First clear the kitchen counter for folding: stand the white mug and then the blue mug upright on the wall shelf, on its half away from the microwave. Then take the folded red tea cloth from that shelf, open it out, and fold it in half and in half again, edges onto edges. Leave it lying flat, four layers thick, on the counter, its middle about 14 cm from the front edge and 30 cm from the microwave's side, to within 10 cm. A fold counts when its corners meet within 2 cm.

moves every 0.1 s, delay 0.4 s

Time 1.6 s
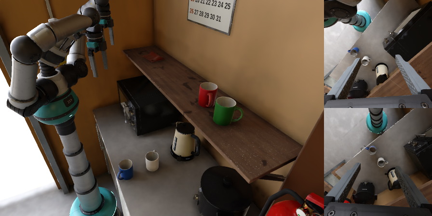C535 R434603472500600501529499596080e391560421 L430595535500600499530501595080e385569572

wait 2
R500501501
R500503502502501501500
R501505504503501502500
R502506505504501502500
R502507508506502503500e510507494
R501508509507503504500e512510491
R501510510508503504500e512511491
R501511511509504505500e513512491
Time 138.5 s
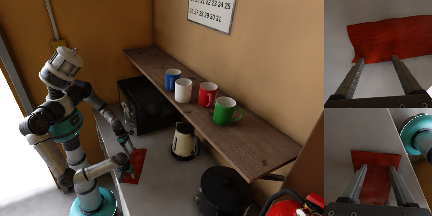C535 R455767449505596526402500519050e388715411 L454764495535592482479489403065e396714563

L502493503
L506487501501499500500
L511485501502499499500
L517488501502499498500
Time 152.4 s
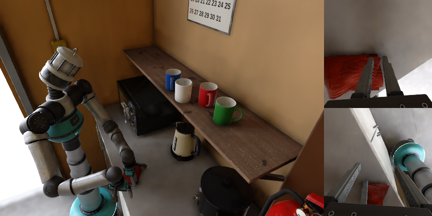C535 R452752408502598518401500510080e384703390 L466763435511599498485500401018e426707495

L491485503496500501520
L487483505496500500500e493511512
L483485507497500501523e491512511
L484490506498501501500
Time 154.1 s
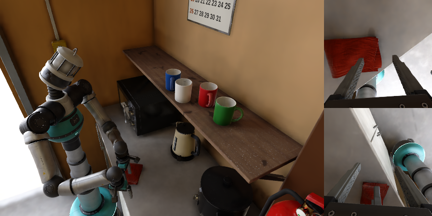C535 R452752408502598518401500510080e384703390 L454755438508600496484497401062e421712499

L496511504
L498511502
L500508501
L500505501
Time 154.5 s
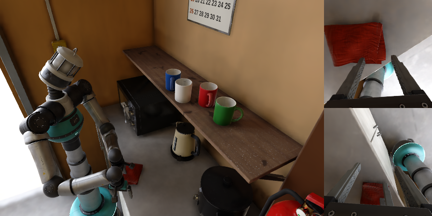C535 R452752408502598518401500510080e384703390 L447760441506599515486516402061e419712495

hold
L500500500
hold
hold
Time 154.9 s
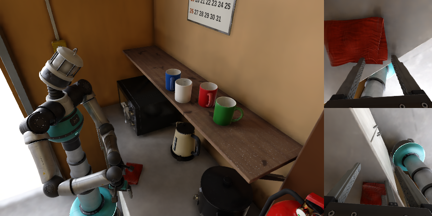C535 R452752408502598518401500510080e384703390 L447764442506598516486517403061e419712495

hold
L501500503
L501501505
L501501507
L501500508
L501500508
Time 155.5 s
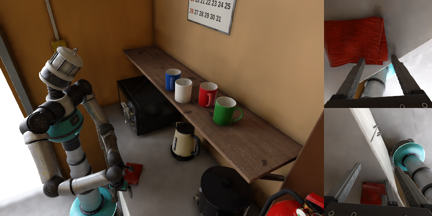C535 R452752408502598518401500510080e384703390 L447764442506598516486517403061e419713496

L501501507
hold
L500500502
hold
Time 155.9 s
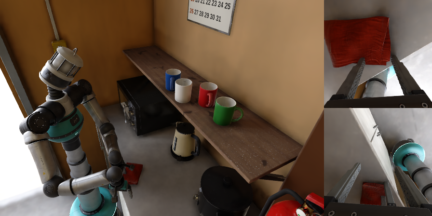C535 R452752408502598518401500510080e384703390 L447764445506598516486517402061e419713498

hold
hold
L500501500498500500500
L500502500495500501500
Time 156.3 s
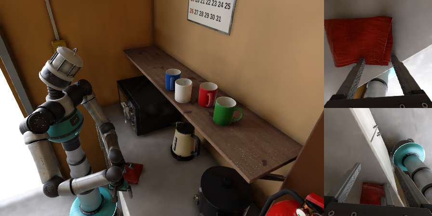C535 R452752408502598518401500510080e384703390 L447764447506599516486517402061e419714500

L501502500495500501500
L501502500496500501495
L500502499
L499501498500500500490
L499500497
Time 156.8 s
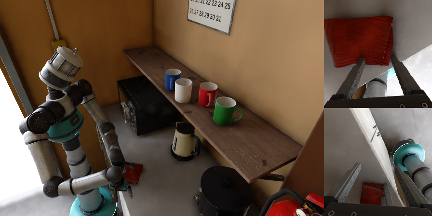C535 R452752408502598518401500510080e384703390 L447765447505599513485513402061e419715502

L499500497501500500496
hold
L500500498501500500500
hold
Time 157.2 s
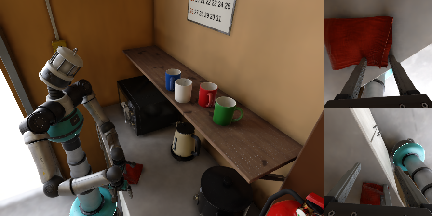C535 R452752408502598518401500510080e384703390 L447765446505599509485510402050e418716503

L500500498501500499500
L500500499503500499500
L500499499506500499500
L500498499507500499500
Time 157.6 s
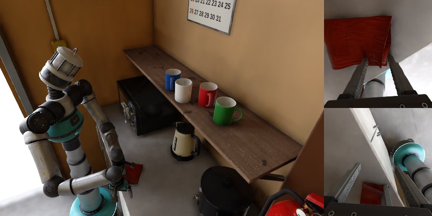C535 R452752408502598518401500510080e384703390 L447765446505599511485511402046e419715501

L500498499507499499500
hold
hold
hold
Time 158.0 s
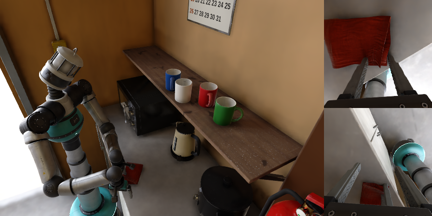C535 R452752408502598518401500510080e384703390 L447765445506599515486516402046e419714499

R499500495 L499499500504500498497
R499501491 L499498498507500497500
R499501492 L500499497505500498500e511489493
Le520486502
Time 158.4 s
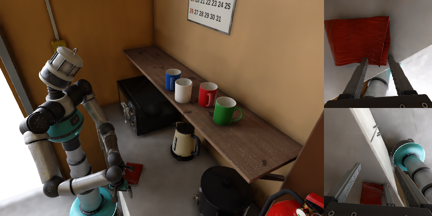C535 R452752408502598518401500510080e384703390 L447764445507597522487522403046e419712495

Le523486506
Le522485505
L500500500e521483503
Le519481502
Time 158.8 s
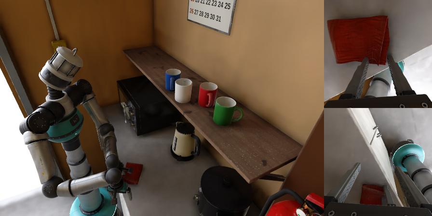C535 R452752405502598518401500510080e384703389 L447764444510596528487529405043e423708493

L501500499e518480500
Le517479499
Le516478498
L500499499e514476496
